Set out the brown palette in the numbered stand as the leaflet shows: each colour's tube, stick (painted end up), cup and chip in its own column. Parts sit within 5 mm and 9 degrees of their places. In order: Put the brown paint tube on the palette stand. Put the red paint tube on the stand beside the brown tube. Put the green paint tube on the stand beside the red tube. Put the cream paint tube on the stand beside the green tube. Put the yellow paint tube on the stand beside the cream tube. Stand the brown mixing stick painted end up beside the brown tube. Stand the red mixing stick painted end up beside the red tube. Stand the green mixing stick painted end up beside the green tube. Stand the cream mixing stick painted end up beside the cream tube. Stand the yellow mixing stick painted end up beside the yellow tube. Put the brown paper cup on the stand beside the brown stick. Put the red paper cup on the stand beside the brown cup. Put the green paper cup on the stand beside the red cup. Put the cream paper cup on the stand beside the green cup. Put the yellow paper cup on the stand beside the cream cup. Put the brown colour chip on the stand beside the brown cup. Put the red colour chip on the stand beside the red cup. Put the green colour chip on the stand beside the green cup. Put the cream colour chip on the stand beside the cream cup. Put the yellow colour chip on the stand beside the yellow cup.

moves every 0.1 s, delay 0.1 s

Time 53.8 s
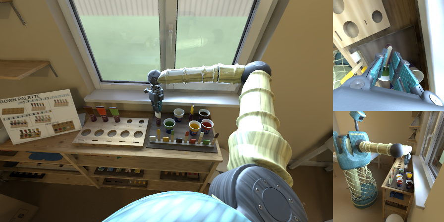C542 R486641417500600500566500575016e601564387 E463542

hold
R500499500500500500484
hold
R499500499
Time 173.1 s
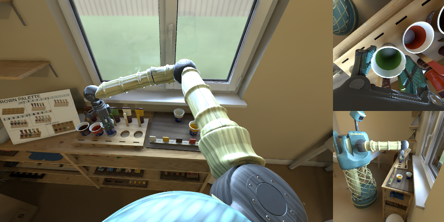C542 R406650392500600500439500579071e524566399 E463542

hold
hold
hold
hold
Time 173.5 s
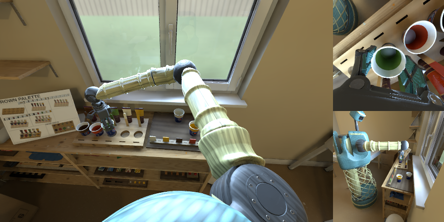C542 R407652392500600500439500579071e524566399 E463542

hold
R500507500
R499514501
R499518501
R500517500e498511500
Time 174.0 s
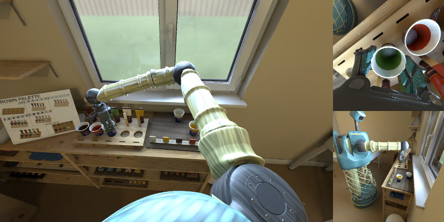C542 R407656392500600500439500579071e524568399 E463542

R500513500e500510501
R500508500
R500503500
hold
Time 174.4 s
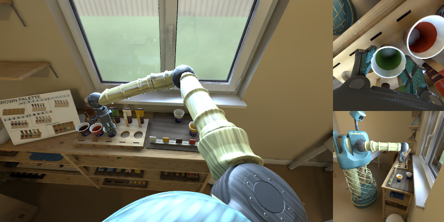C542 R407662392500600500439500579071e523572399 E463542

hold
hold
R499499500500500500513
hold
hold
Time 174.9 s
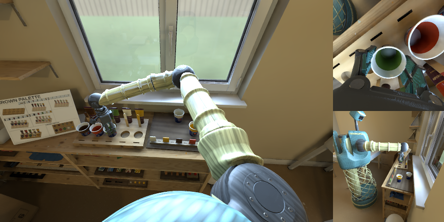C542 R407662392500600500439500579071e523572399 E463542

hold
R500495500
R500487500
R501475500
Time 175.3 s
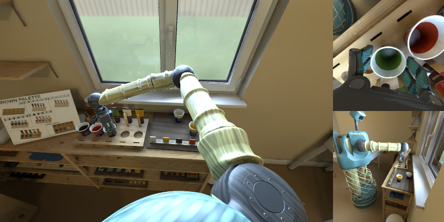C542 R407661392500600500439500579084e523572399 E463542

R502462500
R507453501
R513450503
R522453507e527481501
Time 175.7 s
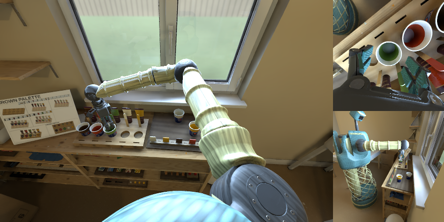C542 R408646392500600500439500579084e526564399 E463542

R531459510
R539469513499499500500
R545478514499496500500
R549487515500492499514
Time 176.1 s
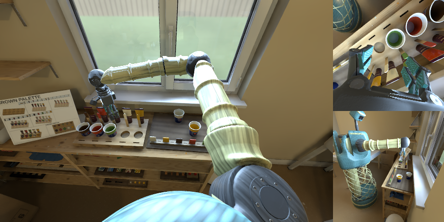C542 R421629397499600500438500579084e541557400 E463542

R551494516500488499500
R551500516500486499500e551506495
R552504516500486499500e548511494
R551507517500488499500
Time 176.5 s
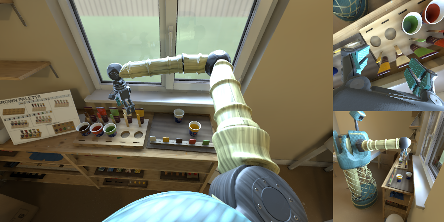C542 R442625404499600500427499568098e563556398 E463542

R550509517500489499500
R550511515500490499500
R550512515500491499500
R550514515499491499500
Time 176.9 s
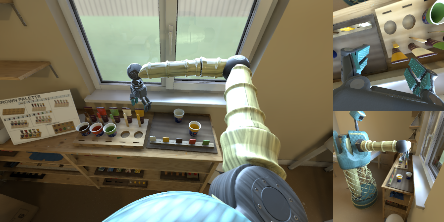C542 R464629411499600500416499554098e584560394 E463542

R550514516500491500500e541514484
R549514516500489500500
R549515515500488499500
R548515515500487499500
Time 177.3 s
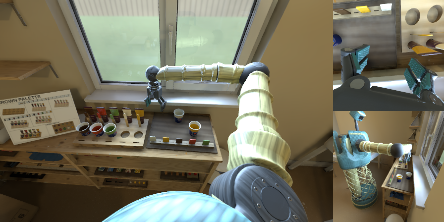C542 R483634417499600500410499543098e602565387 E463542

R548516515500486500500
R548517515500489500500
R548519514
R544521513501499499500
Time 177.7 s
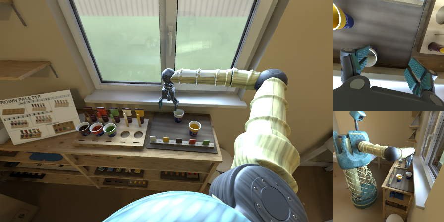C542 R507642425499600499403499523098e617569378 E463542

R537521512
R526519508
R515516504
R506511501
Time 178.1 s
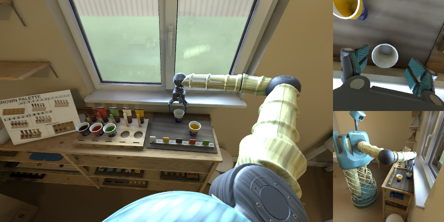C542 R523652430500600500402500522098e626572371 E463542

R501507500
R499504499500500500500
hold
hold
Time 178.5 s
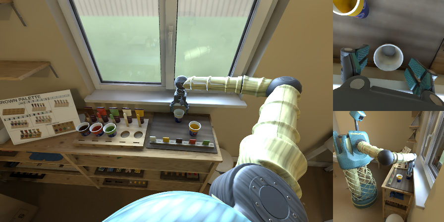C542 R525655431500600500402500522098e627573371 E463542

R500499500
hold
hold
R499504500500500500493
R499509500
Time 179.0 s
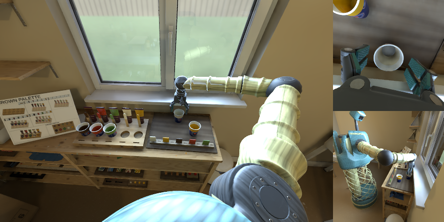C542 R525656431500600500402500522098e627573371 E463542

R500512500500500499500
R500512500
R499509500
R499505499e500504501
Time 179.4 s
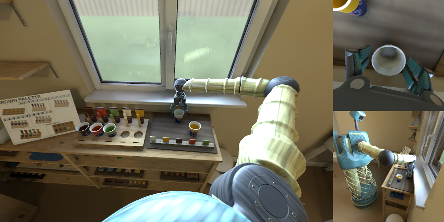C542 R525661431500600500402501522091e626574372 E463542

R499502499
hold
hold
R500500499500500500479
hold
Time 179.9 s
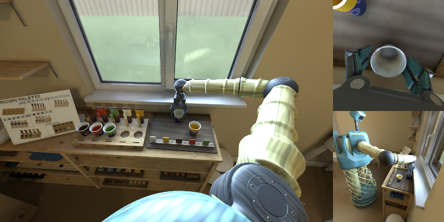C542 R525662431500600500402500522091e626574372 E463542

hold
hold
hold
hold
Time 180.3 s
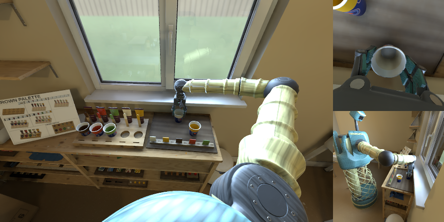C542 R525662431500600500402500522071e626574372 E463542

R498491499
R495481498
R484472493
R471467488
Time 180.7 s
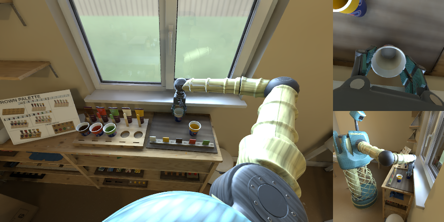C542 R524659431500600500402500522071e626574372 E463542

R462466484500501500500
R458467482500503500500
R456470481500509500500e475491517
R455471481500514500500e472490518
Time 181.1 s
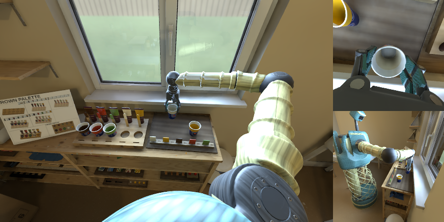C542 R510644425500600500403500524070e619569377 E463542

R455473482499515500500e471490518
R454473481499514500500
R454474480500513500500
R453474480500512500500
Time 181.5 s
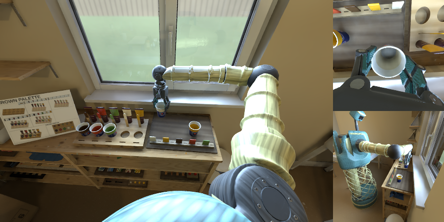C542 R490633416500600500410501544070e606565385 E463542

R453474480500511500500
R453476480500510501500e462486514
R452479479500512501500e460487513
R451483479500514500500e455488513
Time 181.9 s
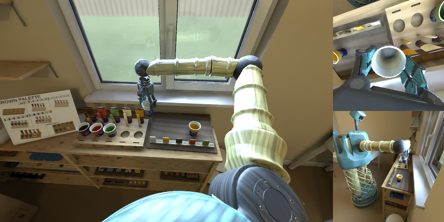C542 R470622408500600500419500559070e590558392 E463542

R451489480500516500500e455488511
R452496480500516501500e455490509
R454506480500512501500e456496508
R457516482500507501500e457504508
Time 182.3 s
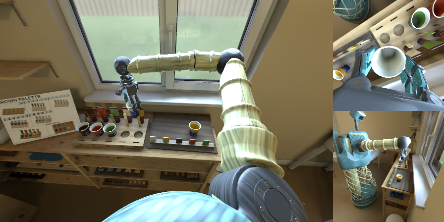C542 R449617399500600500435500576070e570553397 E463542

R464531485
R471542488
R481550491
R488551494
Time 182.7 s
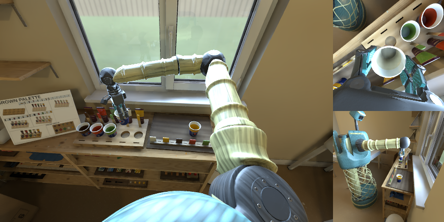C542 R433629392500600500440500580070e553557400 E463542

R494546497e491522503
R498536499e496520502
R500524500
R501515500
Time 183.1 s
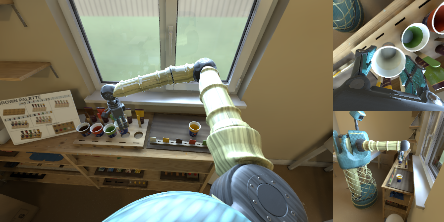C542 R430649390500600500440500580070e547566401 E463542

R500508500
R500506499
hold
hold
